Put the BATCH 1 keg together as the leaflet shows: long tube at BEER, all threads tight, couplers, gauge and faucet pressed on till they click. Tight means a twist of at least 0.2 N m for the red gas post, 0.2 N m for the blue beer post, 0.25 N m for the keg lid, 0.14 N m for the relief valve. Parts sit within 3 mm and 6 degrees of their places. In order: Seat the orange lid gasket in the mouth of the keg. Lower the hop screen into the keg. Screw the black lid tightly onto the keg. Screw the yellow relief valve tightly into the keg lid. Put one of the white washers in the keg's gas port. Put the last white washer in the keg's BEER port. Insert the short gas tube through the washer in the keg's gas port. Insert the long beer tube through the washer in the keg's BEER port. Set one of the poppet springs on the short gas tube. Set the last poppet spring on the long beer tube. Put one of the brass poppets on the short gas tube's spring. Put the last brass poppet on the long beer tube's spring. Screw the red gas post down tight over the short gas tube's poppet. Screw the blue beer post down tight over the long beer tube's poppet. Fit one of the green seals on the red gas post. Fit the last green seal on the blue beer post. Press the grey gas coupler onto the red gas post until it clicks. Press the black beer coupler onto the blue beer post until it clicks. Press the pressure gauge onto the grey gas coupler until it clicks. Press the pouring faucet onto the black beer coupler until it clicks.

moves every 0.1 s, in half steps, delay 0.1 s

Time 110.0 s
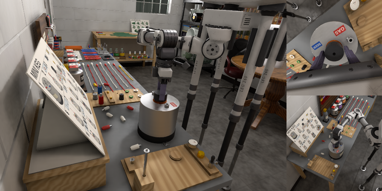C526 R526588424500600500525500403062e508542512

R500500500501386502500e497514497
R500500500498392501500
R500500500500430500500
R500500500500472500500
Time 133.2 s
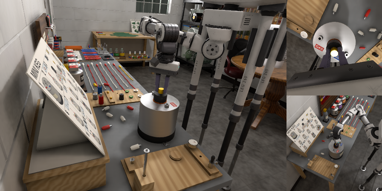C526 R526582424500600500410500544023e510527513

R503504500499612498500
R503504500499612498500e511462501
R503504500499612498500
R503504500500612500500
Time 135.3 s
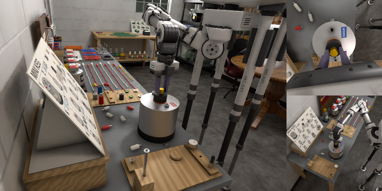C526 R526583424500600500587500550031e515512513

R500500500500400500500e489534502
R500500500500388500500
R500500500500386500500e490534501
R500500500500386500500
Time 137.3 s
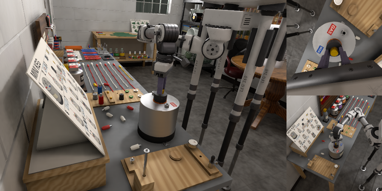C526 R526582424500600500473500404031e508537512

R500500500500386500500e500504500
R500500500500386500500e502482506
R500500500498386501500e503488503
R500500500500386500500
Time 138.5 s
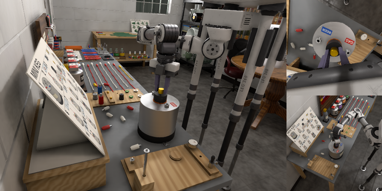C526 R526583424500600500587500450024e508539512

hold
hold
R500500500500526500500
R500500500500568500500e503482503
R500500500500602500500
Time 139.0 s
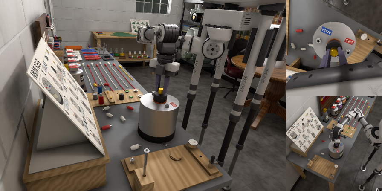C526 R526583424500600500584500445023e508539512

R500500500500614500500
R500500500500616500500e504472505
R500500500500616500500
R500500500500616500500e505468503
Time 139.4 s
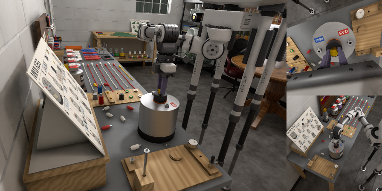C526 R526583424500600500513500401023e509533513

R500500500499616498500
R502500499499616498500e505474503
R502500499500616500500
R502500499500616500500e507466502
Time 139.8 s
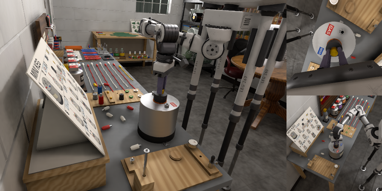C526 R526583424500600500445500417023e510529513

R502502499499616498500
R502502499499616498500e510466502
R502502499499616498500
R502502499500616500500e510462499
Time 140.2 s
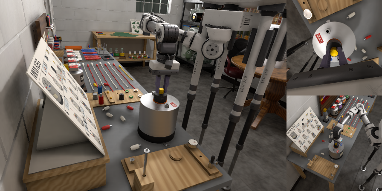C526 R526583424500600500401500483023e511522514

R502502499500616500500
R502502499500616500500
R502502499500616500500e500500503
R502502499500616500500
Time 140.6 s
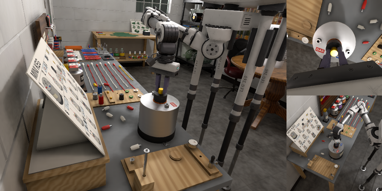C526 R526583424500600500420500561023e513515513

R502502499500616500500e497508503
R502502499500616500500
R500502500500616500500e503492500
R500502500500616500500e497508503
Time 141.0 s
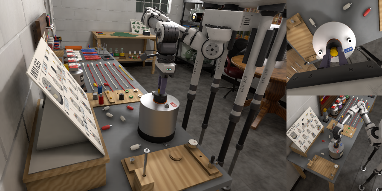C526 R526583424500600500500500600023e514514513

R500502500500616500500
R500502500500616500500
R500502500500618500500
R501502502500592500500
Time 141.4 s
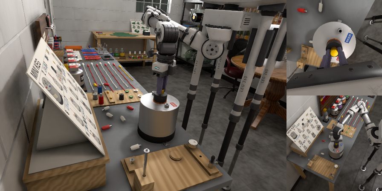C526 R526583424500600500566500575023e514514513

R501502502500548500500
hold
hold
hold
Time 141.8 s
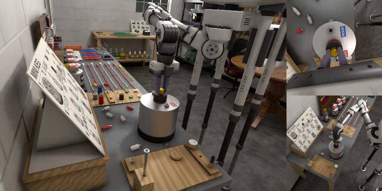C526 R526583424500600500591500542023e515510513

R501502502500500500510
R501502502500500500509
hold
hold
hold
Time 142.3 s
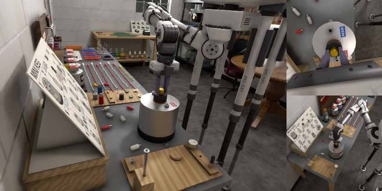C526 R526583424500600500591500541033e515510513

hold
R500500500500474500500
R500500500500432500500e493520501
R499500498500398500500
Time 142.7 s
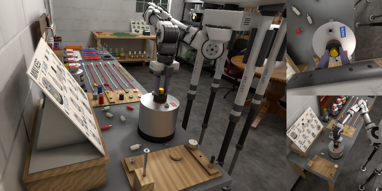C526 R526583424500600500585500552032e514513513

R500500500500386500500e489536502
R500500500500384500500
R500500500500384500500e490534501
R500498500500384500500
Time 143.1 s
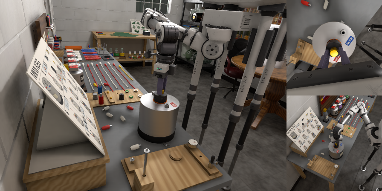C526 R526583424500600500532500595032e513518514

R500500500500384500500e490534498
R502500499500384500500
R502500499500384500500e493526498
R500500500500384500500
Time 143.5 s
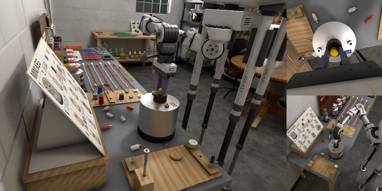C526 R526583424500600500453500588032e510526514

R499500498500384503500
R499500498500384503500e495526497
R500500500500384500500
R498500501500384500500e497524497
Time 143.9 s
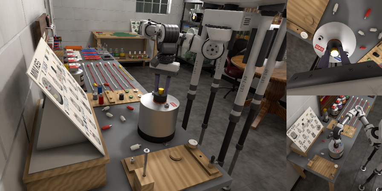C526 R526583424500600500401500516032e509533513

R500500500500384500500
R500500500501384502500e495524494
R500500500501384502500
R500500500501384502500e496520495
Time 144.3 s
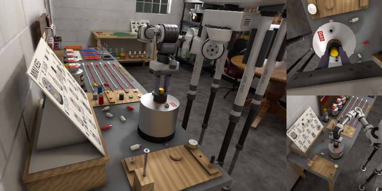C526 R526583424500600500415500447032e508537512

R500502500500384500500e501492502
R500500500500384500500e503480503
R500500500500384500500e501494502
R500498500498384501500
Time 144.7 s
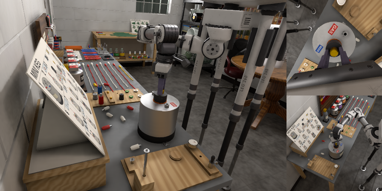C526 R526583424500600500491500400032e508537512

R500500500498384501500e500514500
R500500500500384500500e501486502
R500500500501384502500e501482502
R500500500501408502500
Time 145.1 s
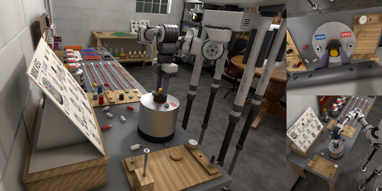C526 R526583424500600500559500419032e508538512

R500502500500452500500
hold
hold
R501500502500500500482
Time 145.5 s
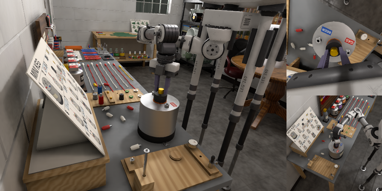C526 R526583424500600500586500450032e508538512

hold
R500500500
hold
hold
hold
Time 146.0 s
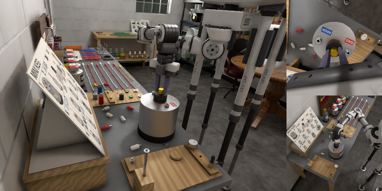C526 R526583424500600500587500450024e508538512

R500500500500524500500
R500500500500568500500e503480503
R500500500500602500500
R500500500500614500500e504472505
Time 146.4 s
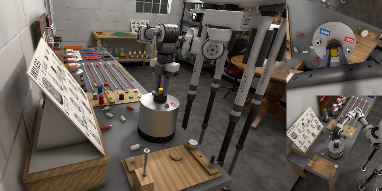C526 R526583424500600500568500426023e509535512

R502502499500616500500
R502502499500616500500e504472505
R502502499499616498500
R500502500499616498500e507472505
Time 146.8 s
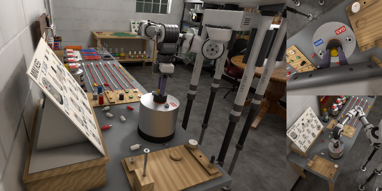C526 R526583424500600500493500400023e509530513

R500502500499616498500
R502502499499616498500e508466503
R502502499499616498500
R502502499500616500500
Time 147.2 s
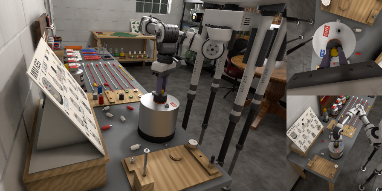C526 R526583424500600500429500430023e511525513

R502502499500616500500e508466501
R500502500499616498500
R500502500499616498500e513462500
R500502500500616500500e507478502
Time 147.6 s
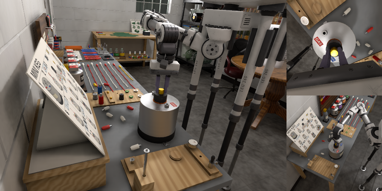C526 R526583424500600500401500514023e513517513

R502502499500616500500e500500500
R502502499499616498500
R502502499499616498500e501496502
R500502500500616500500e498502501
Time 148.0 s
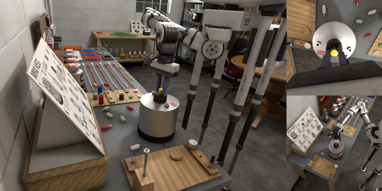C526 R526583424500600500434500575023e513516513

R500502500500616500500
R500502500500616500500e497510503
R500502500500618500500
R500502500500616500500
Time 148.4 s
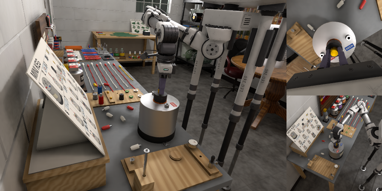C526 R526583424500600501520500598023e513515513

R501502502500616500500
R501504502500616500500
R501504502500592500500
R501502502500548500500
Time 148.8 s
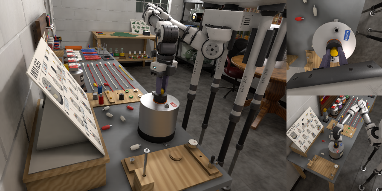C526 R526583424500600500585500553023e515510513

hold
R501502502500502500500
hold
hold
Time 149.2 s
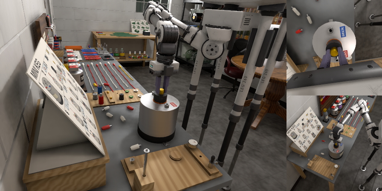C526 R526583424500600500591500542023e516509513

R501502502500498500510
R501502502500498500508
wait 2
R500502500
hold
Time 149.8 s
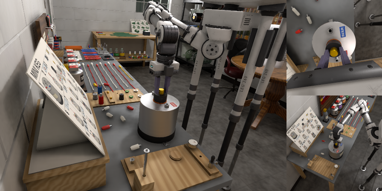C526 R526583424500600500591500542031e516509513

R500500500500476500500e498504501
R500500500500436500500
R500500500500404500500e487532503
R499500498500390500500
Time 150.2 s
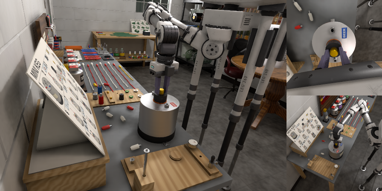C526 R526583424500600500581500559031e515511513

R500500500500388500500e489534502
R500500500500390500500
R500500500500390500500
R500500500500390500500e492530499
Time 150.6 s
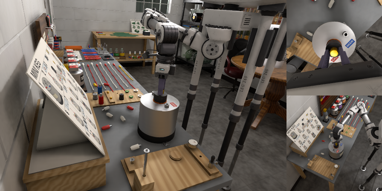C526 R526583424500600500517500599031e512518514

R500500500500390500500
R502500499500390500500
R502500499500390500500e492532497
R499500498498390501500
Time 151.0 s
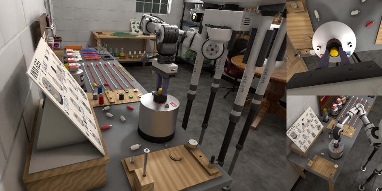C526 R526583424500600500443500582031e511526513

R500500500498390501500e496524498
R500500500500390500500
R500500500501388502500e495524494
R500500500501388502500
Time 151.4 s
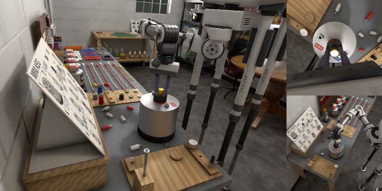C526 R526583424500600500402500518031e509531513

R500500500500390500500e497518497
R500500500500390500500
R500500500498390501500
R500500500498390501500e499520498
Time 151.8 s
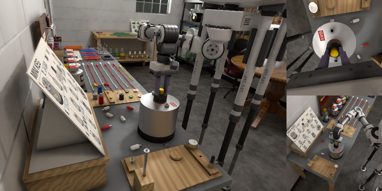C526 R526583424500600500417500444031e509536512

R500500500501390502500
R500500500501390502500e500490500
R500500500500390500500e503478503
R498500501500390500500
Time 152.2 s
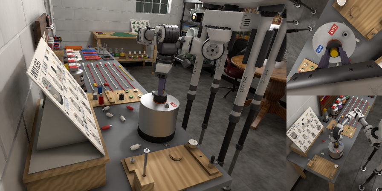C526 R526583424500600500490500400031e508537512

R500500500500390500500e497518497
R499500498500390500500
R500500500501390502500e500490500
R500500500500390503500e503478503
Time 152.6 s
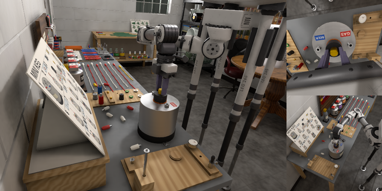C526 R526583424501600500563500422031e508539512

R500500500498390501500e503488503
R500500500500388500500
R500500500500412500500
R500500500500454500500
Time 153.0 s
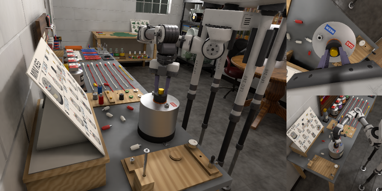C526 R526583424500600500599500488031e508540512

hold
hold
R500500500500500500483
hold
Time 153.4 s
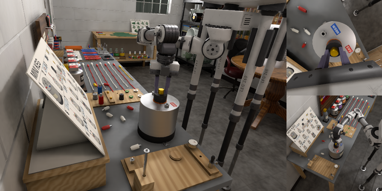C526 R526583424500600500600500500031e508540512

hold
hold
hold
hold
R500500500500526500500e501488502
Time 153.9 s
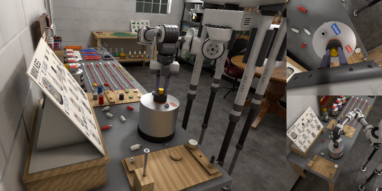C526 R526583424500600500600500500023e508540512

R500500500500568500500
R500500500500602500500e503476503
R502500499499614498500
R502500499499616498500e504474505
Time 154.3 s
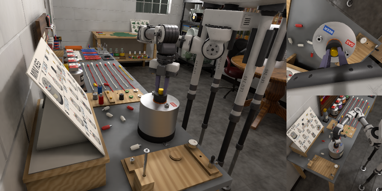C526 R526583424500600500582500443023e508536512

R502500499499616498500
R500500500499616498500e505474503
R500500500499616498500
R500500500499616498500e507470502
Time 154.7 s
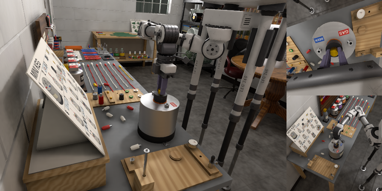C526 R526583424500600500524500403023e509532513

R502502499499616498500
R502502499499616498500e507470505
R502502499499616498500
R503502500499616498500e510466502
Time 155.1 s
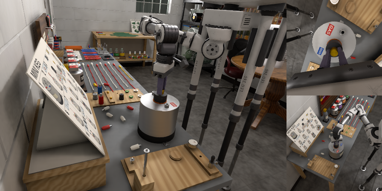C526 R526583424500600500446500416023e510526513

R503502500500616500500
R502502499500616500500
R502502499499616498500e510468502
R502502499500616500500
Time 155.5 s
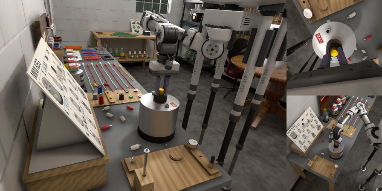C526 R526583424500600500400500492023e512518514

R502502499500616500500e507478499
R502502499499616498500e501502502
R500502500500616500500
R500502500500616500500e497506500
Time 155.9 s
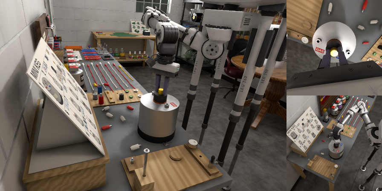C526 R526583424500600500420500560023e513515513

R500502500500616500500
R502502499500616500500e500496500
R502502499500616500500e497508503
R500502500500618500500
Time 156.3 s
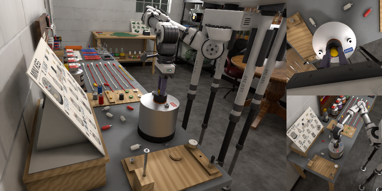C526 R526583424500600500488499599023e514514513

R500502500500618500500e498506504
R500502500500594500500e495514504
R500502500500552500500
hold
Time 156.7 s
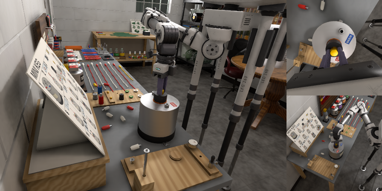C526 R526583424500600500556500583023e513517513

R498502501500504500500
hold
R498502501500502500511
hold
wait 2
